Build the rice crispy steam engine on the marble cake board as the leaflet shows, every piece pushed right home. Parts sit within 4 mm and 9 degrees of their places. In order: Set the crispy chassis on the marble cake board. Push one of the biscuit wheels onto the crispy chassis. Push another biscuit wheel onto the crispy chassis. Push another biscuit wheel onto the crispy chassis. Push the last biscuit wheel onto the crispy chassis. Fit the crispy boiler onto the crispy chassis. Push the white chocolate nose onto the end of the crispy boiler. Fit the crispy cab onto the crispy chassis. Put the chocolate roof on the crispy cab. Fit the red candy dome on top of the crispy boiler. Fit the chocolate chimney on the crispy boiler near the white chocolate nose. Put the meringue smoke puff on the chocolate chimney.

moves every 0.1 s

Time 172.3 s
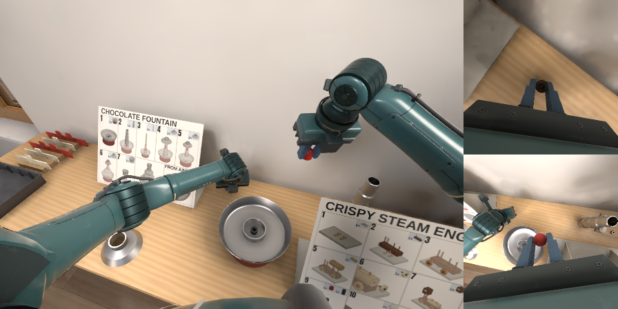C542 R548580348497594534600500509024e599559281 L501654383496592538599500510020e449583314 E517541

L500492500
L500483499
L501471498499503500500
L501462497499507501500
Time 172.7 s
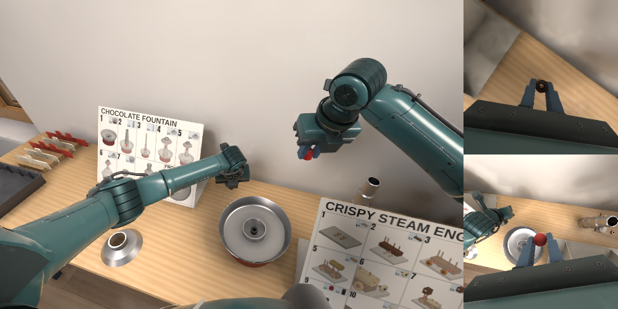C542 R548580348497594534600500509024e599559281 L501645383497593538600500507020e446582315 E517541

L502453495499511501500
L503449491498514501500
L504446487497516501500
L504447483497517500500
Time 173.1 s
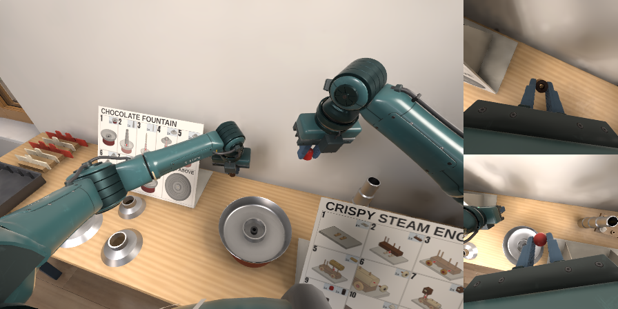C542 R548580348497594534600500509024e599559281 L502624378504593536599501486020e438575318 E517541

L505448480498517500500
L506450477499517500500
L507452473499517500500
L506456472499516500500
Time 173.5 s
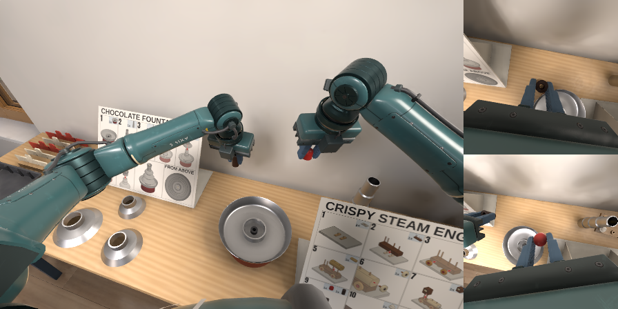C542 R548580348497594534600500509024e599559281 L505603368513594533593500463020e431568321 E517541

L506465474499512500500
L505474477499508500500
L503486486
L501495495
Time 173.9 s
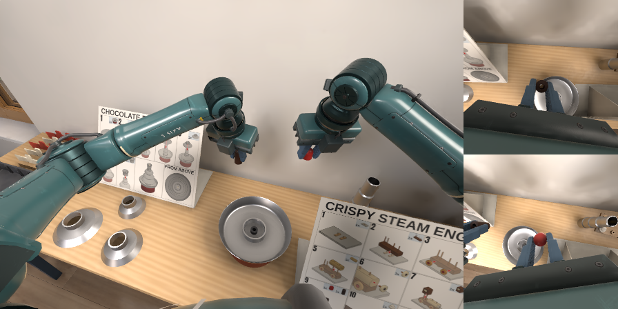C542 R548580348497594534600500509024e599559281 L506593360516594531589500454020e430565322 E517541

hold
hold
hold
B500497499
B500493497
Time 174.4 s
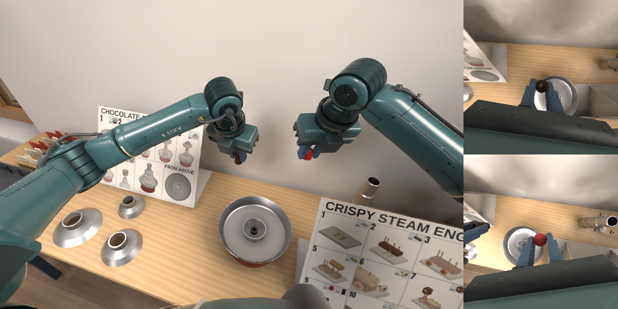C542 R548580348497594534600500509024e599559281 L506593360516594530589500454020e430565322 E517541

B500488495
B500484494
B500479492
B500475490
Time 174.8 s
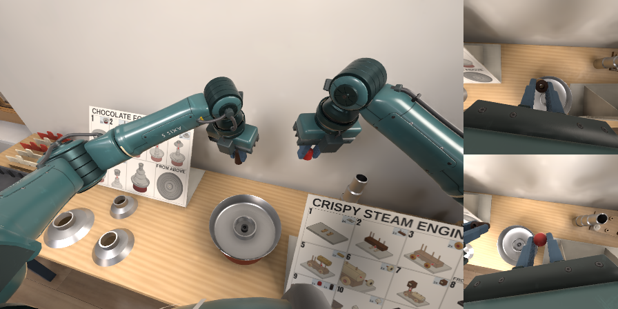C542 R548580348497594534600500509024e599559281 L507593360516594530589500454020e430565322 E517541

B500471488
B500468487
B500466487
B500464486
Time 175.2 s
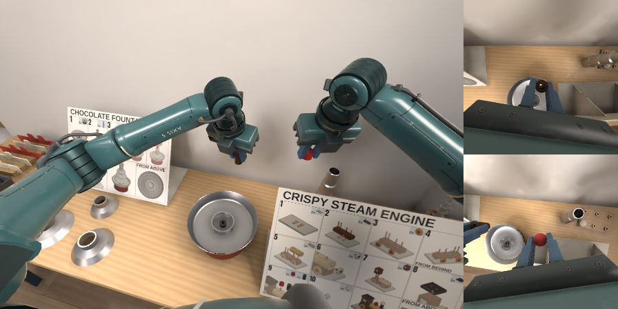C542 R548580348497594534600500509024e599559281 L506593360516594530589500454020e430565322 E517541

B500463485
B500462485
B500461485
B500462485
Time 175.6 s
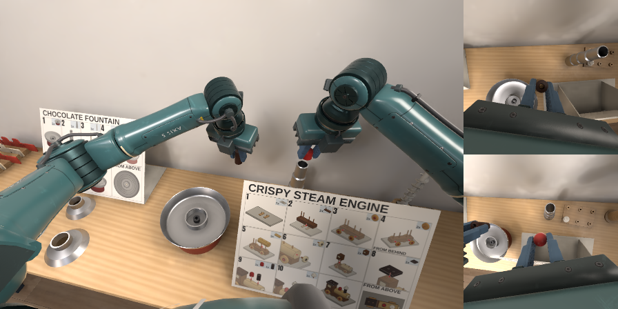C542 R548580348497594534600500509024e599559281 L506593360516594530589500454020e430565322 E517541

B500464485
B500466486
B500469488
B500471489
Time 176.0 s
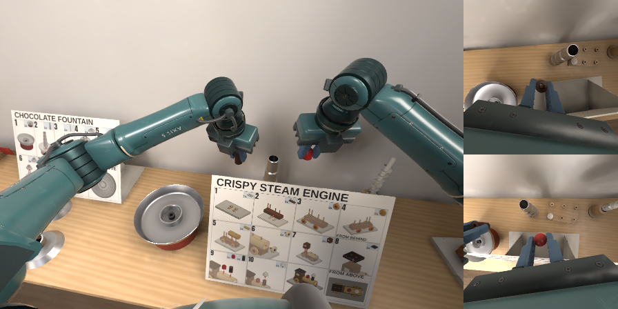C542 R548580348497594534600500509024e599559281 L506593360516594530589500454020e430565322 E517541

B500475490
B500479491
B500483493
B500488495
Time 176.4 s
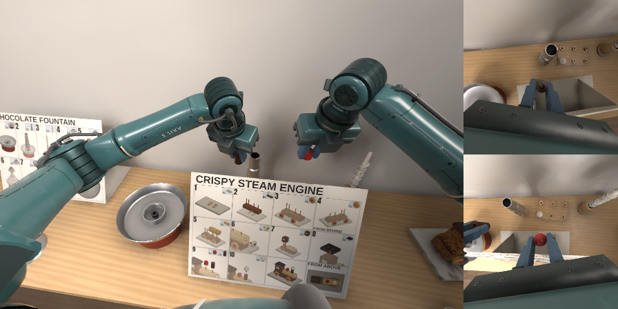C542 R548580348497594534600500509024e598559281 L506593360516594530589500454020e430565322 E517541

B500493497
hold
B501497499
B502492497
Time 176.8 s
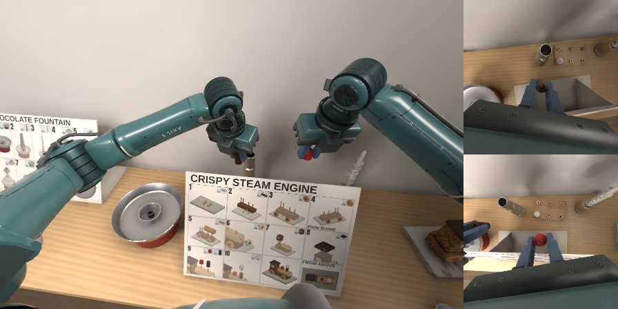C542 R548580348497594534600500509024e599559281 L507593360516594530589500454020e430565322 E517541

B504486494
B505481492
B506477490
B507473488
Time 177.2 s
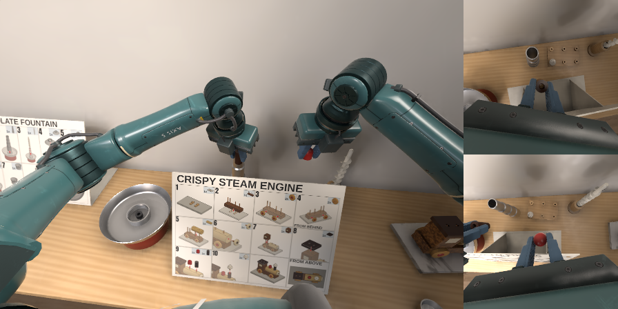C542 R548580348497594534600500509024e599559281 L507593360516594530589500454020e430565322 E517541

B508470487
B509467486
B510464485
B510463484
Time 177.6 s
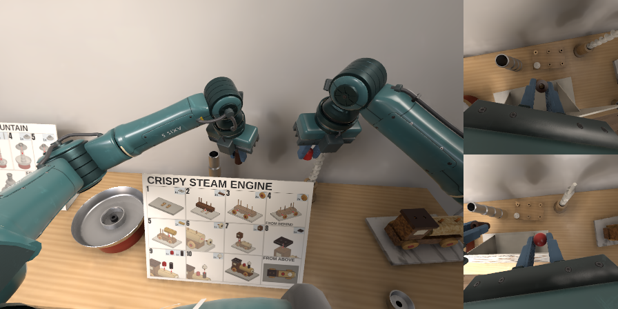C542 R548580348497594534600500509024e599559281 L506593360516594530589500454020e430565322 E517541

B510462484
B510462483
B509463484
B509464484
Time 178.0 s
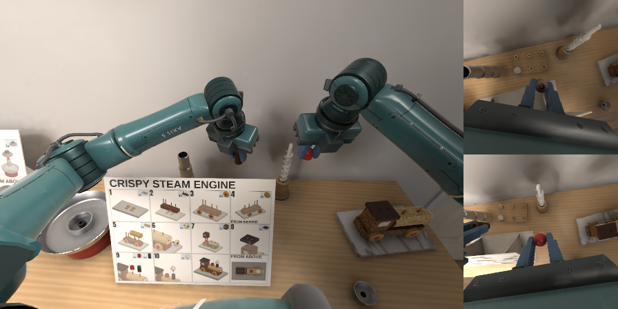C542 R548580348497594534600500509024e598559281 L506593360516594530589500454020e430565322 E517541

B509465485
B509468486
B508471488
B506476490
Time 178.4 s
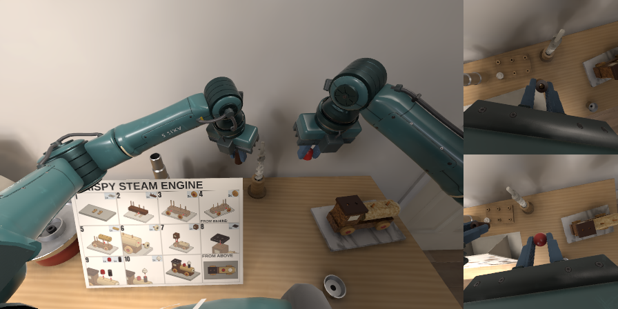C542 R548580348497594534600500509024e598559281 L506593360516594530589500454020e430565322 E517541

B505480491
B504485493
B503489495
hold
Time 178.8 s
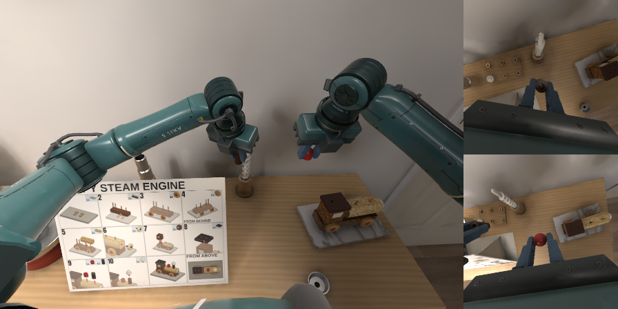C542 R548580348497594534600500509024e598559281 L506593360516594530589500454020e430565322 E517541

hold
hold
hold
hold
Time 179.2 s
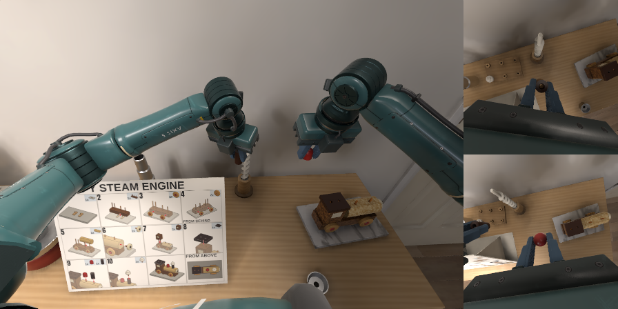C542 R548580348497594534600500509024e599559281 L507593360516594530589500454020e430565322 E517541

hold
hold
R502501500
R513508501500502500500
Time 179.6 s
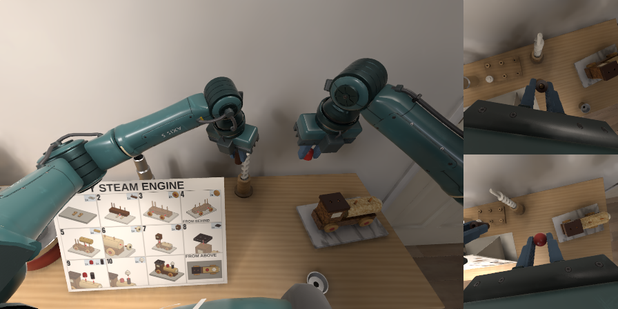C542 R548581348497594534600500508024e599559281 L506593360516594530589500454020e430565322 E517541

R526517502500503500500
R540525503501505500500
R548529504501507500500
R552530504501509500500
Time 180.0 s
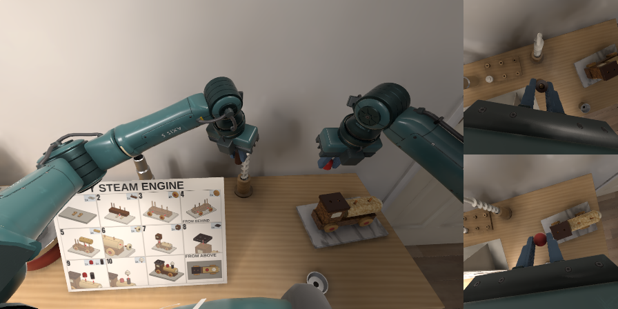C542 R566591350500594534600500500024e606563274 L506593360516594530589500454020e430565322 E517541

R554531504502510499500
R552534504502510499500
R549537504502509500500
R543540503502509500500
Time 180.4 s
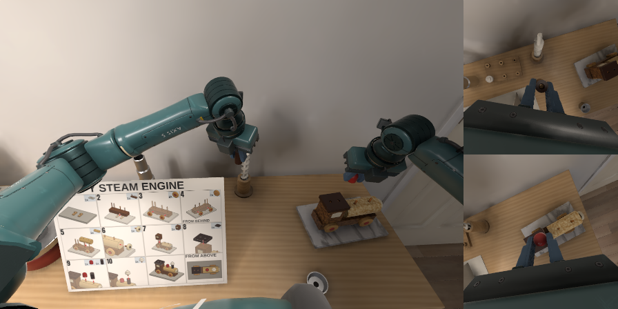C542 R587606351505593536599500486024e613567264 L506593360516594530589500454020e430565322 E517541

R533541502502507500500
R522538501501505499500
R513532501500503499500
R505521501500502500500
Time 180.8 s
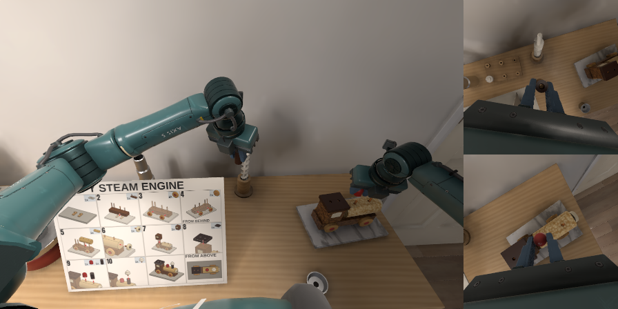C542 R595621352508593537598500479024e613572260 L506593360516594530589500454020e430565322 E517541

R501512500
R500506500
hold
R500501500
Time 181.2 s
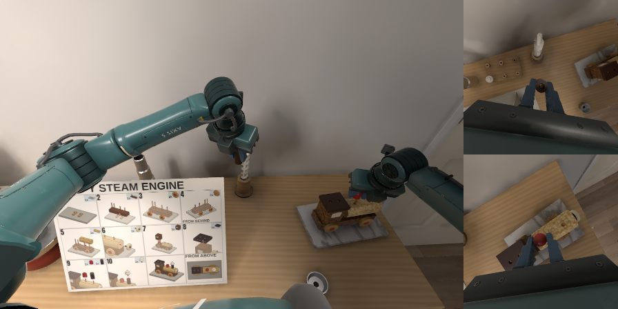C542 R596624352508593537598500479024e613573260 L506593360516594530589500454020e430565322 E517541

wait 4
R501500499
R503501499501500499500
R504502498
R504503498501500499500
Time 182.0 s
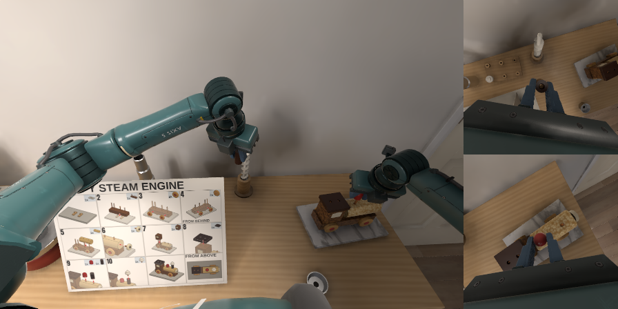C542 R596624352509592538598500479024e613573259 L506593360516594530589500454020e430565322 E517541

R504504499
R503505499501500500500
R501506499
R500506500
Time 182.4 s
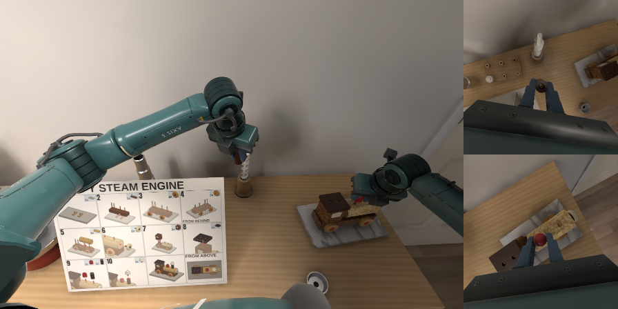C542 R598626351509592539598499479024e614574257 L506593360516594530589500454020e430565322 E517541

R500506500
R500506500
R500506500
R500506500
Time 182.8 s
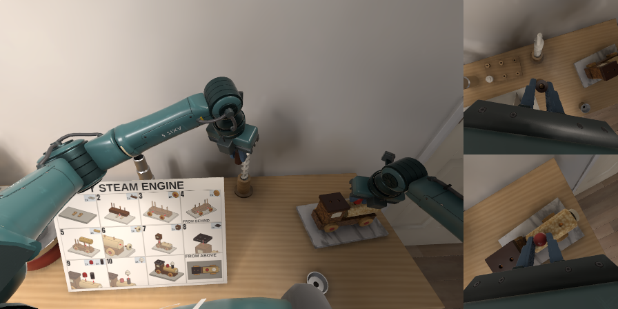C542 R598629351509592539598500479024e613575257 L506593360516594530589500454020e430565322 E517541

R500506500
R500506500
R500506500
R500506500
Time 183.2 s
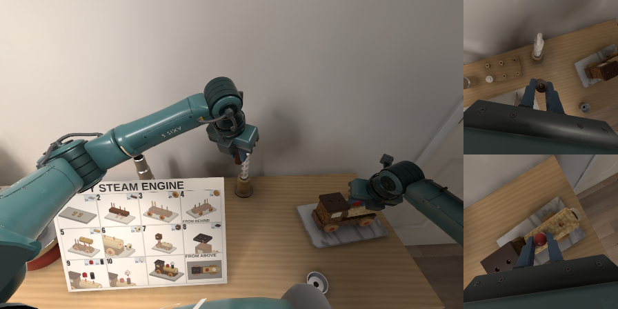C542 R598631351509592539598500479024e613576257 L506593360516594530589500454020e430565322 E517541

R500506500
R500506500
R500507500
R500501501500500500500
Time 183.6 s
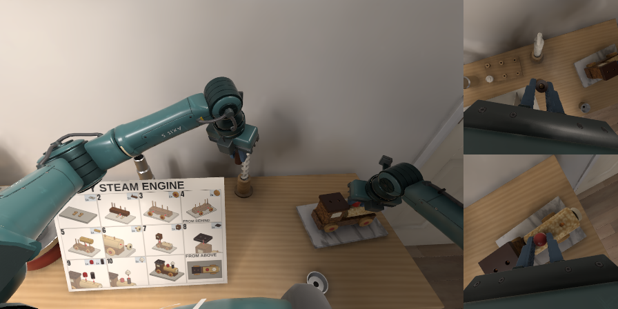C541 R598632352509591540598499479024e613576258 L507593360516594530589500454020e430565322 E517541

R500501500
hold
hold
hold
R500501500499500500500
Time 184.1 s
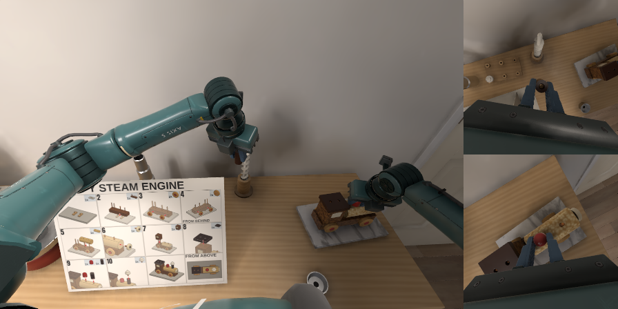C542 R598632352509591540598499479024e612576257 L506593360516594530589500454020e430565322 E517541

R500500500499500500513
R500500500
hold
R500500500
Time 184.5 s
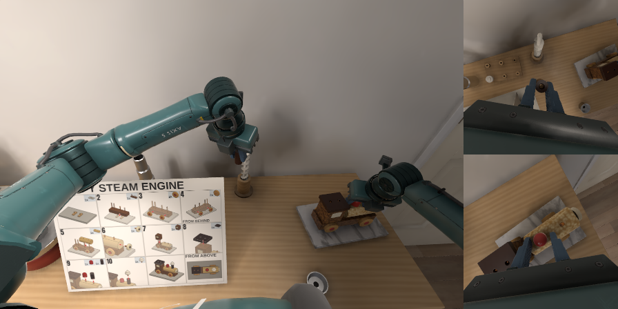C542 R598632351509592539598499479037e612576257 L506593360516594530589500454020e430565322 E517541

hold
R499494497
R499486494
R499476489499501500500
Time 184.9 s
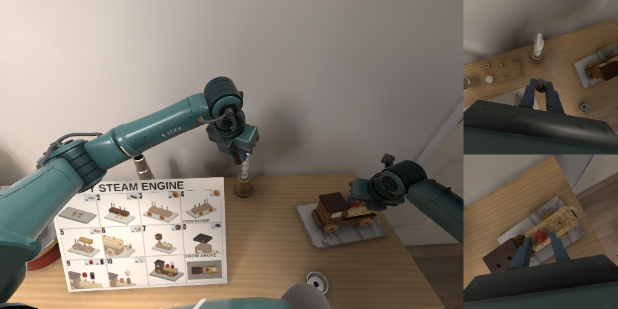C542 R597628350509592539598499479037e614575256 L506593360516594530589500454020e430565322 E517541

R498470484498503501540
R498466477497505501540
R499466471496506501540
R499471471496506501540
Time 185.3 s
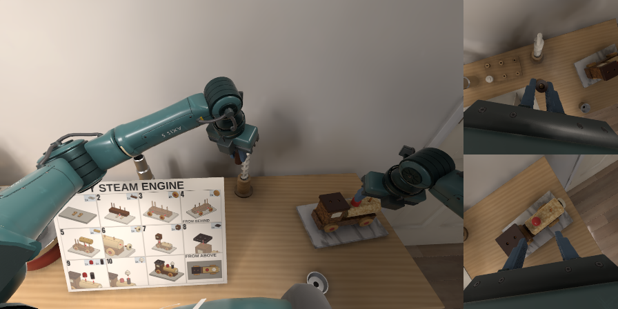C542 R597614339511593534596499472061e619571252 L506593360516594530589500454020e430565322 E517541

R499479473497505501534
R499488481498503501500
R500496491
hold
